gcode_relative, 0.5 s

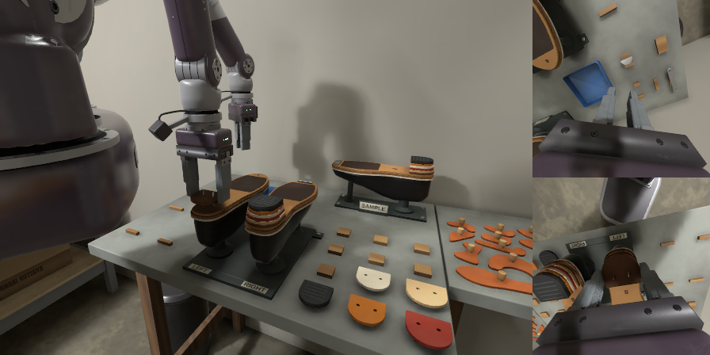R 281 44 157, -1 0 -100, -52 85 1, 64. L 496 304 178, 0 0 -100, 5 100 0, 24. Base. Camera 107 -452 359, 50 80 -32, 85 -53 -1

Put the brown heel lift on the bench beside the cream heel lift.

T1 G91 G1 X53.1 Y-32.6 Z47.2 A0.0 B0.0 C0.0 S54.1
